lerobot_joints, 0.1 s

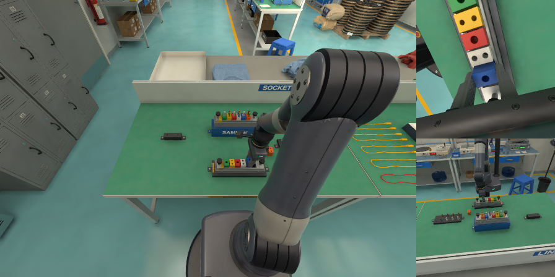R joints 10 29 110 7 47 -105, 385 -37 85, -9 10 -99, 100 0 -9, 33. Torso joints 494. Base. Head 0 52. Camera 16 153 713, 62 0 -78, 0 -100 0
{"j1.pos": 9.9, "j2.pos": 29.4, "j3.pos": 109.9, "j4.pos": 6.8, "j5.pos": 46.9, "j6.pos": -104.7, "grip.pos": 30, "t1.pos": 493.9, "forward.pos": 0.0, "left.pos": 0.0, "turn_left.pos": 0.0, "pan.pos": 0.1, "tilt.pos": 51.6}

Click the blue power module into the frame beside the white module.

{"j1.pos": 10.1, "j2.pos": 29.4, "j3.pos": 109.9, "j4.pos": 6.9, "j5.pos": 46.5, "j6.pos": -104.9, "grip.pos": 0, "t1.pos": 494.0, "forward.pos": 0.1, "left.pos": 0.1, "turn_left.pos": 0.0, "pan.pos": 0.1, "tilt.pos": 51.5}
